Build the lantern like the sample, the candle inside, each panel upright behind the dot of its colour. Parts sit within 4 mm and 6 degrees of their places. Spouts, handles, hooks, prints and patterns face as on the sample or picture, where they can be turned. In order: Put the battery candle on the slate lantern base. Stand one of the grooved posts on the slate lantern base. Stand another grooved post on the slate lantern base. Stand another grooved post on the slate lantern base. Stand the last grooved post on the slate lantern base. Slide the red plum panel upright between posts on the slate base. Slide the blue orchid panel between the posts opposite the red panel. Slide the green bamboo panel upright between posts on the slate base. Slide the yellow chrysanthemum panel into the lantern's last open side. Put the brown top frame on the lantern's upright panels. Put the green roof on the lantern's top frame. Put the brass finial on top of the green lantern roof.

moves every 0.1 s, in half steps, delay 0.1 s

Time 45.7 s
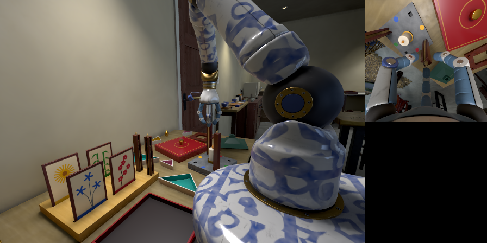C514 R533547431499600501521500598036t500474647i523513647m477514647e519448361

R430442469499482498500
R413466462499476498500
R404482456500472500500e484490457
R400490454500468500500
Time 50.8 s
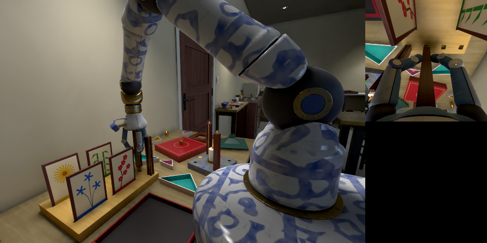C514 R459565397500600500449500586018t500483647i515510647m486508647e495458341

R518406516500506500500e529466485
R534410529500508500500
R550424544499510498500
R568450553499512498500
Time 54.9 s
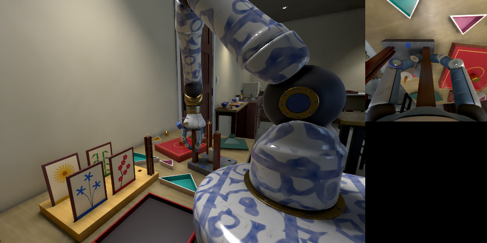C514 R516572411501600500471501596017t500483647i515509646m487507647e513450357

R499518498t500505498i494496497m506497497
R499510498t500499500i500499500m501500500
R500506500i501500500m499500500
R500502500t500499500i501501500m499501500
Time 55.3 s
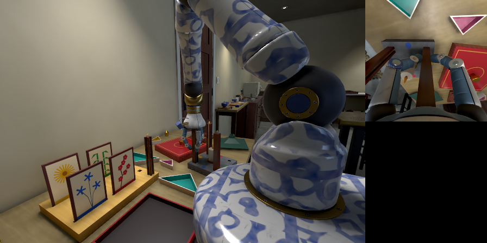C514 R516571411501600499471501596020t500482647i516510647m486508647e513450356

R500500500t500498500i502501500m498501500
Rt500497500i502501500
Rt500493499i507503499m493504499
Ri505502500
hold
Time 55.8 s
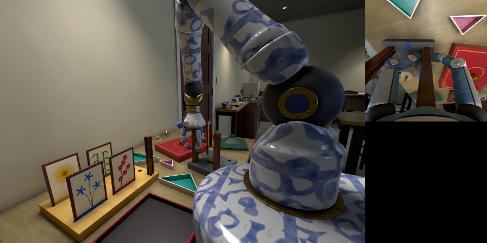C514 R516571411501600499471501596027t500478647i519512647m483510647e513450356

Rt500499500
R500498500
R500484500
R500466500
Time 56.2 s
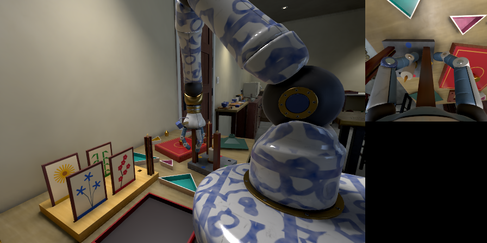C514 R516571411501600499471501596036t500474647i523513647m478513646e514449356

R502442499
R500422500
R500404500
R496396498e529466449
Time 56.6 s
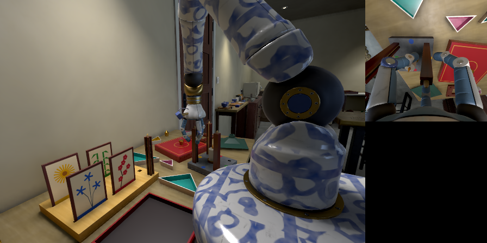C514 R516560411501600499471501596036t500474647i523513647m478513646e517444350

R478402489499504498500
R454418478499508498500
R427442466500514500500
R410464457500518500500
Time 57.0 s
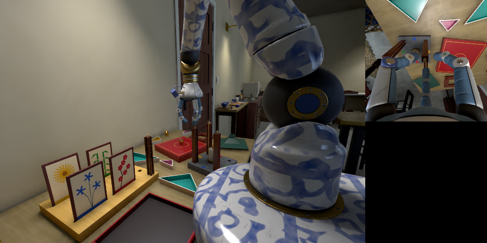C514 R512540409501600499473501596036t500474647i523513647m478513646e523438340

R401480453500520500500
R400488452500520500500
R400496452501520502500
R401502453500520503500
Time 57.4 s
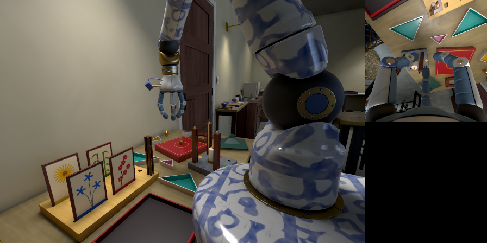C514 R492534400501600499487501599036t500474647i523513647m478513646e520437332

R414520459500516503500
R430536466498510501500
R458536480
R485526491500502500500
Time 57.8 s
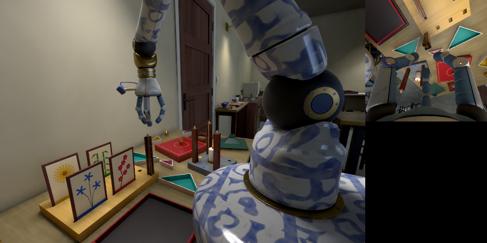C514 R473539390501600499499501600036t500474647i523513647m478513646e510442329

R499516498
R500508500
hold
hold
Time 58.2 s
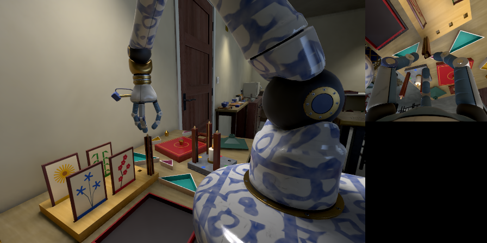C514 R472542390501600500499500600036t500474647i523513647m478513646e509443329

hold
R501514502
R501528502
R500546500e478516505
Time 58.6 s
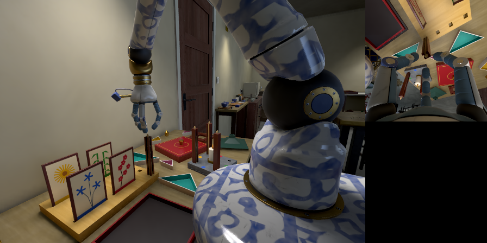C514 R472544390501600499499501600036t500474647i523513647m478513646e508443329

R500560500e472522507
R500572500501500502500e467526513
R500578500e467528519
R500578500e468530520
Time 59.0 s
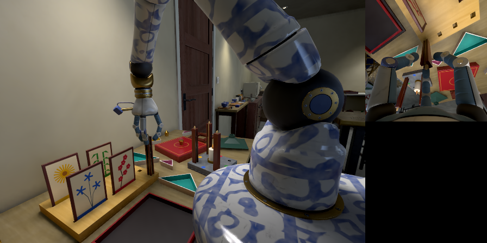C514 R472557390501600500499500600036t500474647i523513647m478513646e501449332

R500572500e471530521
R502552499e480524516
R502532499e487514510
R500516500
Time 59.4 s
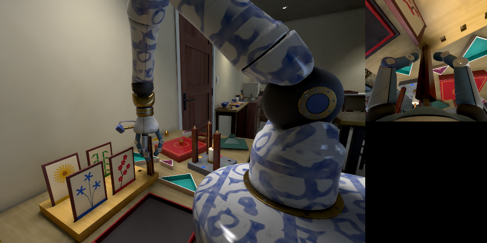C514 R472570390501600500499500600036t500474647i523513647m478513646e497453335

R500508500
hold
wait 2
Rt500505500i495497500m503498501
hold
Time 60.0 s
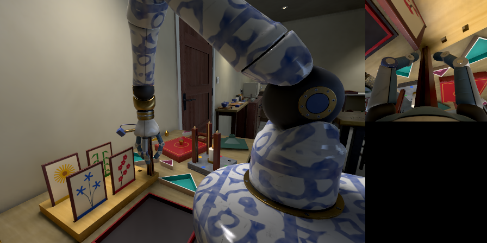C514 R472572390500600500499500600036t500474647i523513647m478513646e496454336

Rt500505500i495497500m504498500
Rt500505500i495497500m505497500
Rt500505500i495497500m505497500
Rt500505500i495497500m505497500
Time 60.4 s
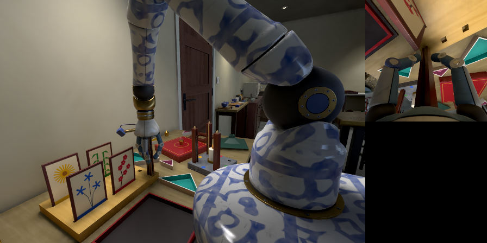C514 R472572390500600500499500600024t500480647i517510647m482510647e496454336

Rt500500499i495497500m500500499
Rt500502499i497499498m504498498
Rt500506497i494496496m508495496
Rt500509496i490494494m512493494
R500494500t500510496i489493494m513492494
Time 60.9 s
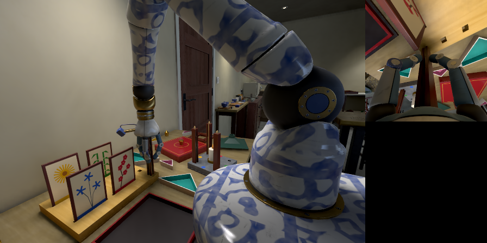C514 R472572390500600500499500600019t500482647i514508647m484510647e496454336

R500480500i489494494m512492494
R502456503t500508497i491495495m509493495
R509434508498504501500t500506497i492497496m507493496
R520426525500512500500
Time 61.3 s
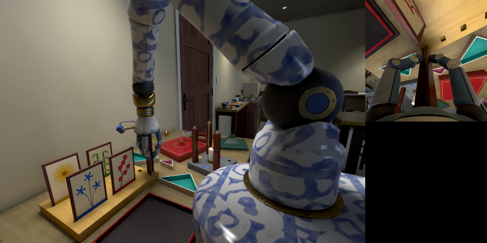C514 R472567390500600500499500600017t500483646i513507647m485510647e498452334

R536428545499522498500t500507497i491496496m509493496
R550436563499534498500t500509497i491495495m510493495
R562448571500544500500t500509496i490494494m512492494
R567458572500550500500t500509496
